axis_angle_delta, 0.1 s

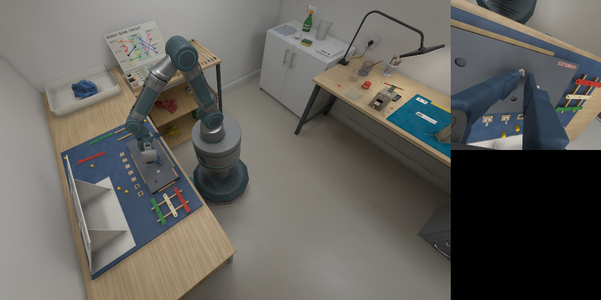R 414 52 900, 0 30 -95, 0 95 30, 13. Base. Camera 399 710 1778, -31 -47 -83, -82 58 -2

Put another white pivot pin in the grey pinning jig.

position: 1.8 0.0 1.2; rotation: 0.43 0.74 0.51 0.1
base: 0.0 0.0 0.0
